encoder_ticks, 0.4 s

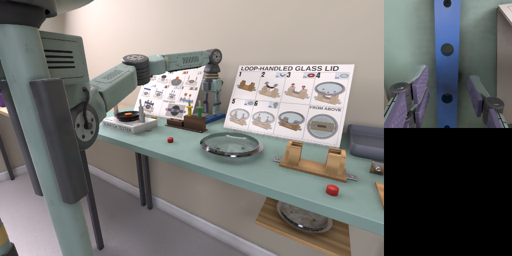R joints -12 108 97 53 71 96 -19, 860 -171 59, -1 0 -100, 37 93 0, 46. Torso joints 612. Base. Camera -67 -413 274, 89 33 -31, 34 -94 -2
1913,3278,3149,2648,2859,3140,1828,46,612,0,0,2048

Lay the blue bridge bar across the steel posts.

1910,3273,3150,2656,2862,3131,1824,46,612,0,0,2048
